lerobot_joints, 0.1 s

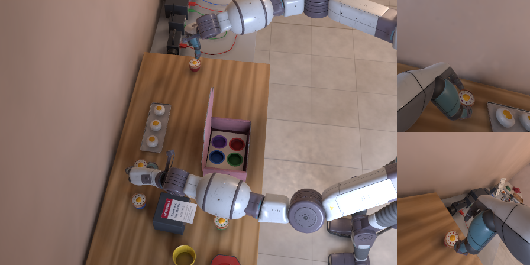R joints 94 41 -83 66 -135 83 -90, 899 -444 125, -1 0 -100, 48 -88 -1, 41, tips 22 16 154, 21 100 155, 9 54 93. L joints 71 16 -38 44 54 -34 40, 1036 125 42, 24 -66 -71, -94 -34 0, 32, tips 21 -22 154, 22 -93 155, 8 -55 93. Torso joints 524. Base. Camera 696 956 1582, 7 -55 -83, -99 -12 -1
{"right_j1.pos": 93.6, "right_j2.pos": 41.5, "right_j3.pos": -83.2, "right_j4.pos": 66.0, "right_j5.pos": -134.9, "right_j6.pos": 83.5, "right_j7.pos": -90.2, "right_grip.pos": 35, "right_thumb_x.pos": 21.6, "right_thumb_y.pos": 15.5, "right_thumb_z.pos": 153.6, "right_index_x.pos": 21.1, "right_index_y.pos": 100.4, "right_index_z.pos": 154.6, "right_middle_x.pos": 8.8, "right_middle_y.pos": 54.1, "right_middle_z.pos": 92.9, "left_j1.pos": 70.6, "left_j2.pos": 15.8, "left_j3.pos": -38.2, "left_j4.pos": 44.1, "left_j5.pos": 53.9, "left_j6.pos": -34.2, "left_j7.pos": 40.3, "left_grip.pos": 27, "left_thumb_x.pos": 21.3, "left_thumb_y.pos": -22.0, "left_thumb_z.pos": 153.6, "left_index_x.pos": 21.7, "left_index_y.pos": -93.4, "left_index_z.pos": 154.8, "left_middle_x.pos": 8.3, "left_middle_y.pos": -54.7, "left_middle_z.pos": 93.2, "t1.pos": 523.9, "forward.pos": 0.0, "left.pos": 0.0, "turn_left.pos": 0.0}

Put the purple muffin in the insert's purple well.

{"right_j1.pos": 93.6, "right_j2.pos": 41.5, "right_j3.pos": -83.2, "right_j4.pos": 66.0, "right_j5.pos": -134.9, "right_j6.pos": 83.5, "right_j7.pos": -90.2, "right_grip.pos": 35, "right_thumb_x.pos": 22.2, "right_thumb_y.pos": 15.2, "right_thumb_z.pos": 153.6, "right_index_x.pos": 21.1, "right_index_y.pos": 100.7, "right_index_z.pos": 154.6, "right_middle_x.pos": 8.8, "right_middle_y.pos": 54.2, "right_middle_z.pos": 92.1, "left_j1.pos": 70.6, "left_j2.pos": 15.8, "left_j3.pos": -38.2, "left_j4.pos": 44.1, "left_j5.pos": 53.9, "left_j6.pos": -34.2, "left_j7.pos": 40.3, "left_grip.pos": 14, "left_thumb_x.pos": 21.3, "left_thumb_y.pos": -22.8, "left_thumb_z.pos": 153.2, "left_index_x.pos": 21.8, "left_index_y.pos": -90.4, "left_index_z.pos": 154.5, "left_middle_x.pos": 9.1, "left_middle_y.pos": -54.7, "left_middle_z.pos": 92.8, "t1.pos": 523.9, "forward.pos": 0.1, "left.pos": 0.0, "turn_left.pos": 0.0}
